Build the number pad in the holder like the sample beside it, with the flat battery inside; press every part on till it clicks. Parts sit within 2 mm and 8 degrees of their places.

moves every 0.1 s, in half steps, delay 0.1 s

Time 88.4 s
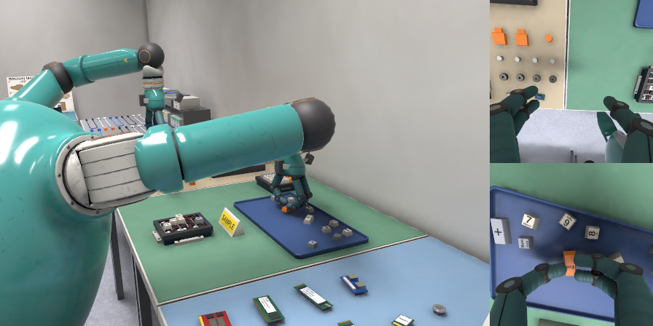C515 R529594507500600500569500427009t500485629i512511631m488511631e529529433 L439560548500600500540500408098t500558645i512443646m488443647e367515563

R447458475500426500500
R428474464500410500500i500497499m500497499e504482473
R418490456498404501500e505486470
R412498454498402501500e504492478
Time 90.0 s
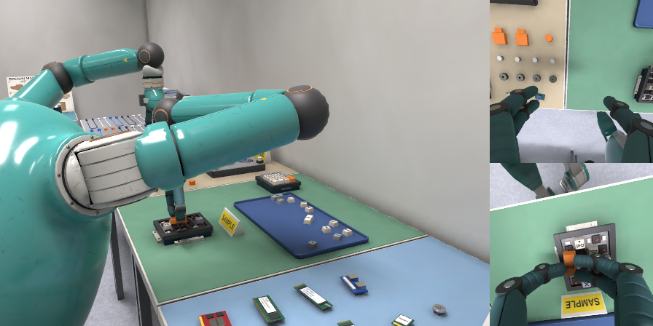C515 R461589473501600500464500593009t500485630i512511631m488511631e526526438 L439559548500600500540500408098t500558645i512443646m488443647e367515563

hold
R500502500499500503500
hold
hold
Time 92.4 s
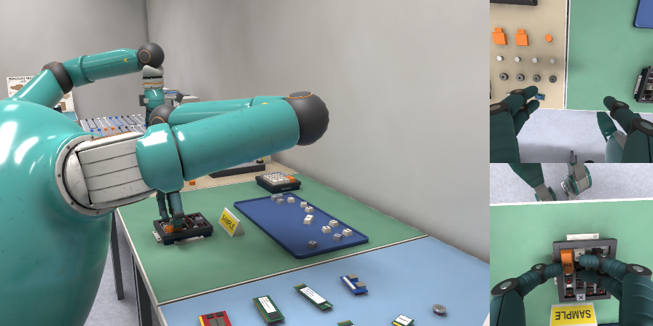C515 R459591474497600507461492592019t500481630i512518631m488518631e528528437 L439559548500600500540500408098t500558645i512443646m488443647e367515563

R492500511509496504500e505554502
R492500511511498504500e504630512
R497506508509502504500e494654510
R503518505e488612504
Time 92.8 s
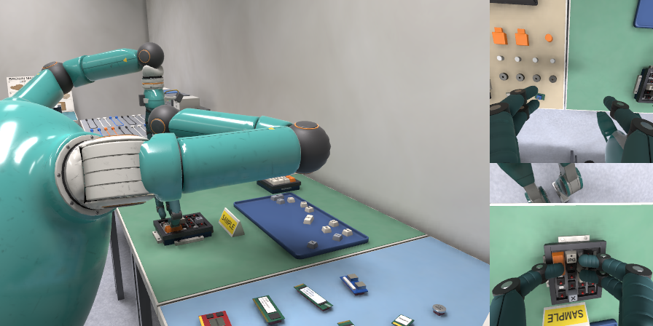C515 R458592476493599514460484590019t500482630i512518631m488518631e528550438 L439560548500600500540500408098t500558645i512443646m488443647e367515563

R500526504e490556503
R497528504t500498501e497518499
R497528504t500496504e502506495
Rt500495506
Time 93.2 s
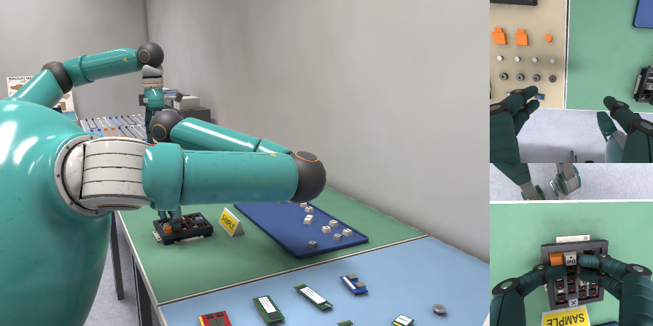C515 R458594477494599514460485591016t500484624i512518631m488518630e527555438 L439559548500600500540500408098t500558645i512443646m488443647e367515562

R499524503t500495508
Rt500494508
Rt500494510m500500502
R497516504498500501500t500493511
R498498505489500496500t500492511
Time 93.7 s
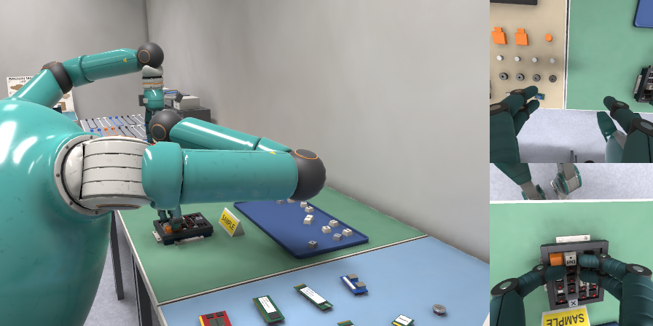C515 R458594477495599513460486591016t500484625i512518631m488518630e527555439 L439559548500600500540500408098t500558645i512443646m488443647e367515563

R498480505484500495500t500491510e493454530
R499468503483500493500t500492507e491430531
R500466500487500493500t500498501m500500499e490436525
R499480498494500496500t500504495e495466512
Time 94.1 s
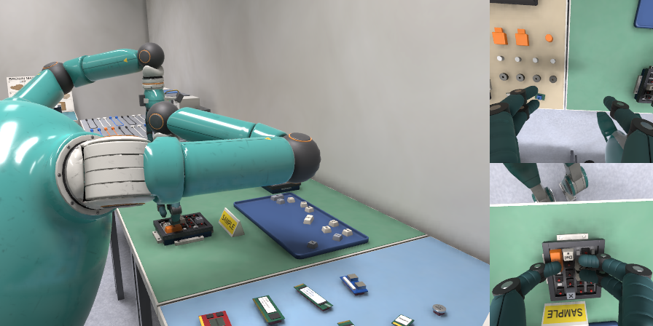C515 R458589477499600502460498592025t500476636i512518631m488518631e524544446 L439560548500600500540500408098t500558645i512443646m488443647e367515563

R500494500t500505494e500486500
Re503496496
Rt500502498
Re500494500
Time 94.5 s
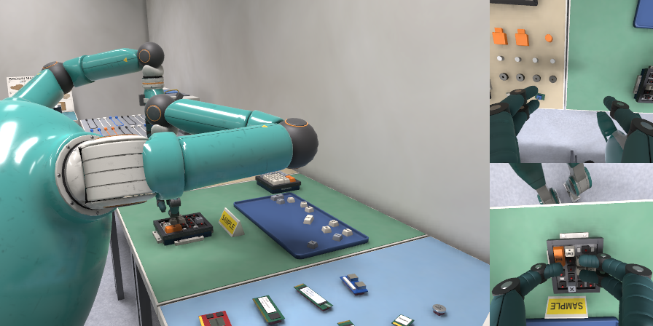C515 R458587477500600500460500592020t500481630i512518631m488518630e524542446 L439559548500600500540500408098t500558645i512443646m488443647e367515563

Re502468495
Re504446489
R500500500e503442487
Re499446489
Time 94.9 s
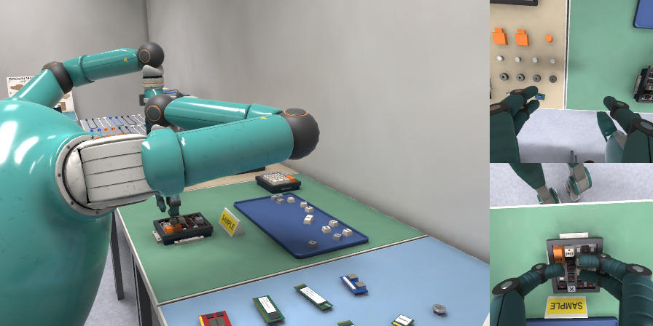C515 R458587477500600500460500592019t500481630i512518631m488518630e525532445 L439560548500600500540500408098t500558645i512443646m488443647e367515563

hold
hold
hold
hold
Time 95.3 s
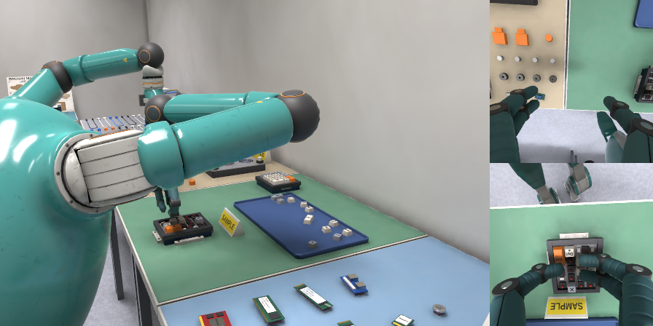C515 R458587477500600500460500592019t500481630i512518631m488518630e524529444 L439560548500600500540500408098t500558645i512443646m488443647e367514563

R521500516500486500500t500498500i500502500m500502500
R547500535498470501500t500496500i500504500m500504500
R570502550498456501500e514506470
R582502562500444500500m500502500
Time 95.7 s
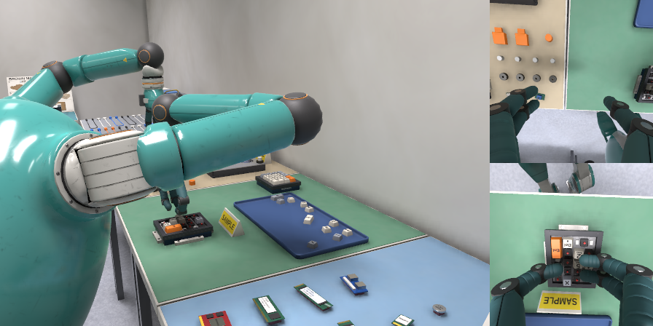C515 R464587482500600499446500584024t500479630i512520631m488520631e527530440 L439560548500600500540500408098t500558645i512443646m488443647e367515563

R590500567502440499500
R590500569502438499500
R592502568500438500500
R590502569500438500500
